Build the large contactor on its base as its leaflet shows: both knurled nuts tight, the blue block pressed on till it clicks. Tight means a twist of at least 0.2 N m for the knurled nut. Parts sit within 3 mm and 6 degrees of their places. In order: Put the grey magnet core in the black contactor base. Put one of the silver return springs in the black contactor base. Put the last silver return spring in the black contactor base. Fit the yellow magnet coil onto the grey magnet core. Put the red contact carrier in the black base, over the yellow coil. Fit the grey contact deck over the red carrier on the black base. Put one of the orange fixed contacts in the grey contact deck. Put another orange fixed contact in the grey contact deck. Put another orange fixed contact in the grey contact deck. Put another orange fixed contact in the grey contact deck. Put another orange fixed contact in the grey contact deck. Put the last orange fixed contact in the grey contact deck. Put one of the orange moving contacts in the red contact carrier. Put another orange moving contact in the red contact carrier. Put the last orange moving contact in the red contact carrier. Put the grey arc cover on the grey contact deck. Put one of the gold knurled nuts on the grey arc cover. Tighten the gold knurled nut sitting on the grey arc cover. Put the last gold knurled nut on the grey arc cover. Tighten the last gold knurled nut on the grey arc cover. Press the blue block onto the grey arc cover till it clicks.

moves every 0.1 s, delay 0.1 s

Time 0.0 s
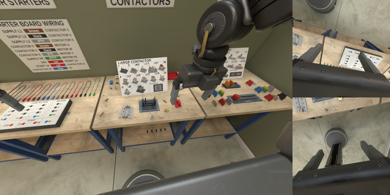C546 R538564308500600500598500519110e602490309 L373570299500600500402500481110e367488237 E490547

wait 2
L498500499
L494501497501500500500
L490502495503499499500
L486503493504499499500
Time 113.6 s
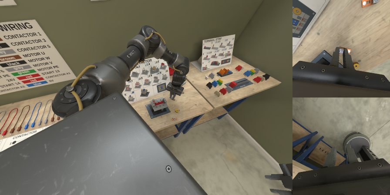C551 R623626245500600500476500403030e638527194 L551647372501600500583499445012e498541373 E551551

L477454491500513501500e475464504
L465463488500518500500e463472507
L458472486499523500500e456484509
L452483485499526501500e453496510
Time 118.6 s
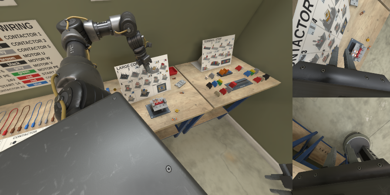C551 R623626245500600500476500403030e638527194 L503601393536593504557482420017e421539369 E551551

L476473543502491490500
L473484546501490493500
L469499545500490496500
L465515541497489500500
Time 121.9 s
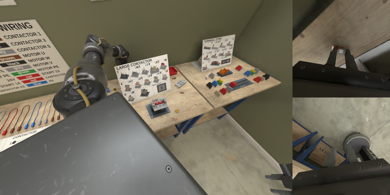C551 R623626245500600500476500403030e638527194 L448659422497600494590500455017e436557375 E551551

hold
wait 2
L500494500
L500482500
L505468502501501497500
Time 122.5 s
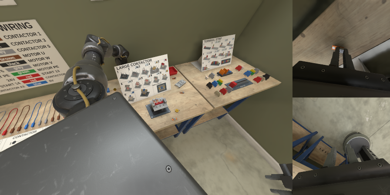C551 R623626245500600500476500403030e638527194 L448656422497600494590500455012e434555375 E551551

L514457504502502493500
L521452506503502490500
L526449507503503488500
L527449506503504487500
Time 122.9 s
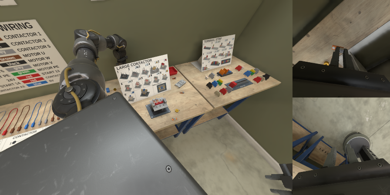C551 R623626245500600500476500403030e638527194 L454639424507600498588492453012e429550373 E551551

L529449504504505487500
L530450502506505487500
L530449499508506488500
L530449496510506489500
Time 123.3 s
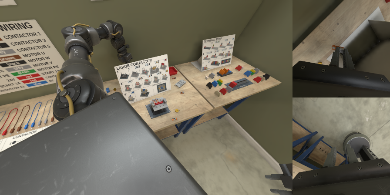C551 R623626245500600500476500403030e638527194 L466618426526597504582481446012e422545370 E551551

L530449495513506489500
L530452491514506490500
L532454485514506491500
L534461477512506493500
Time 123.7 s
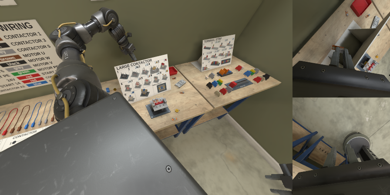C551 R623626245500600500476500403030e638527194 L479598423540590519574481435012e414545365 E551551

L535470469510508495500
L534484460505509498500
L532497455500509501500
L528510452497509505500
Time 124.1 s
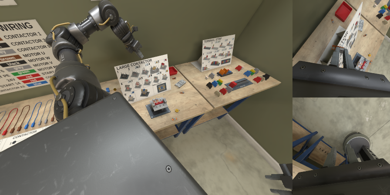C551 R623626245500600500476500403030e638527194 L493587410547585524565486426012e411545363 E551551

L524520452495509508500e515490508
L521527451494508510500e520488511
L519529453493508511500e525487513
L517532453493508512500e531487514
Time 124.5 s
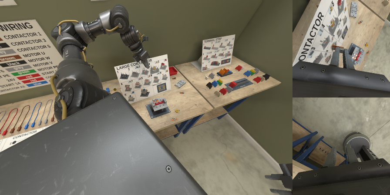C551 R623626245500600500476500403030e638527194 L503596390539591514558488419012e417542367 E551551

L516532454494508512500
L515531454496507512500
L516530453496507513500e550486516
L516529454496508513500e559483513
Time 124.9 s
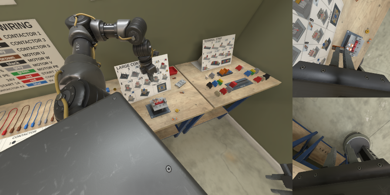C551 R623626245500600500476500403030e638526194 L509608371523597504551491414012e431536373 E551551

L516529454497508513500e564486511
L514529455498508512500
L513530454498508512500
L512529460498507511500
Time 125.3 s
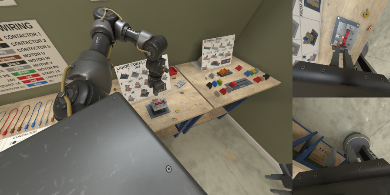C551 R623626245500600500476500403030e638527194 L516621352505600499542497409012e457532378 E551551

L509528469499505509500
L506527481499503506500
L502526492
L499520498
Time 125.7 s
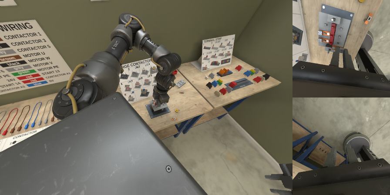C551 R623626245500600500476500403030e638527194 L519633341493600497536500407012e480537377 E551551

hold
hold
hold
hold
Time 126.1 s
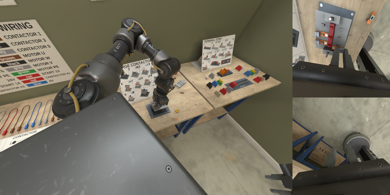C551 R623626245500600500476500403030e638527194 L519637341493600497536499407012e482541377 E551551

hold
hold
L501504501
L502508501501501500500
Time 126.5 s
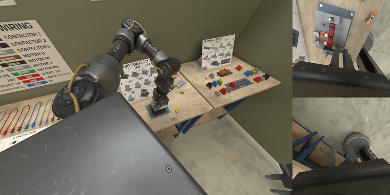C551 R623626245500600500476500403030e638527194 L519637341494600497536499407012e482541377 E551551

L501510500e506503499
L501509500
L500505500
hold
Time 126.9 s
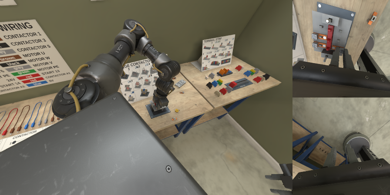C551 R623626245500600500476500403030e638527194 L520640341493600498536500407012e484542377 E551551

hold
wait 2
L500500500500500500518
hold
hold
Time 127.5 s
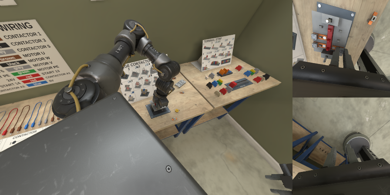C551 R623626245500600500476500403030e638527194 L520640341493600498536500407023e484543377 E551551

hold
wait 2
L500494501
L501484504
L503473511501500499500
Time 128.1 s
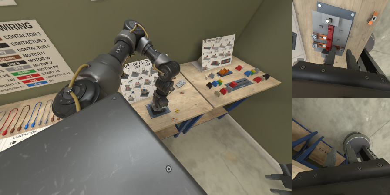C551 R623626245500600500476500403030e638527194 L520639341493600498536500407030e483541377 E551551

L505466520501500497500
L506464527501500496500
L507467531501500497500
L506477527501500498500
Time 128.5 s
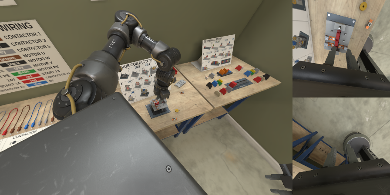C551 R623626245500600500476500403030e638527194 L521627349497600499536500407030e476534378 E551551

L505489520501500498500
L503498511
hold
hold
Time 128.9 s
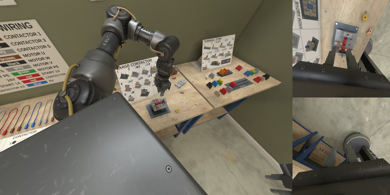C551 R623626245500600500476500403030e638527194 L523621357500600500536500407030e471531377 E551551

hold
hold
hold
L500500499
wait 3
B500500495
B500500483
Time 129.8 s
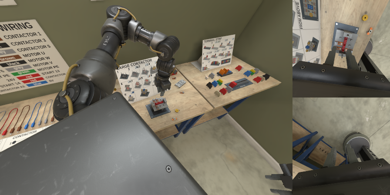C551 R623626245500600500476500403030e638527194 L523621357500600500536500407030e471531378 E551551

R500500499 B500500464
L502500499 B500500448
R502501497 L503499498500500500500 B500500438
B500500436
